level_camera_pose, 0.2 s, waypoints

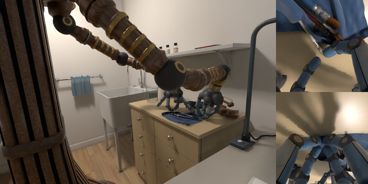R 388 325 821, -17 94 30, -94 -24 22, 12, tips 0 -16 179, 15 0 179, 0 16 179, -16 0 179. L 237 330 964, 1 100 -1, -74 0 -67, 13, tips 0 17 162, 145 0 159, 0 -16 162, -145 0 159. Base. Camera 494, -1 18 98, 100 7 0
R597581455483594530406476522012t500500500i500500500m500500500r500500500 L559582491501600499426500433013t500500500i500500500m500500500r500500500 B500500500

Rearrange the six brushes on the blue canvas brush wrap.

R597582455484594529405477523019t500493504 L559584491501600499426500433014i502500498r499500499 B501500500
